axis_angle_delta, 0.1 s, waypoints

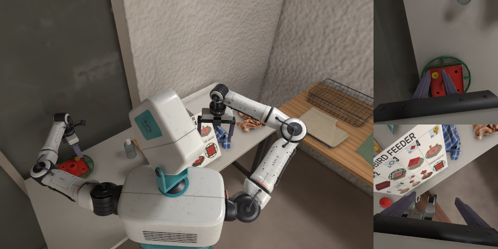R 413 -151 299, 0 0 -100, 0 -100 0, 128. L 460 586 81, 0 0 -100, -73 -68 0, 35. Base. Camera -359 -70 1120, 72 4 -69, 6 -100 0

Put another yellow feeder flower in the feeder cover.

right position: 0.0 0.1 0.0
left position: 1.8 -3.3 0.8; rotation: -0.04 0.25 0.97 0.6
base: -0.1 0.0 0.0
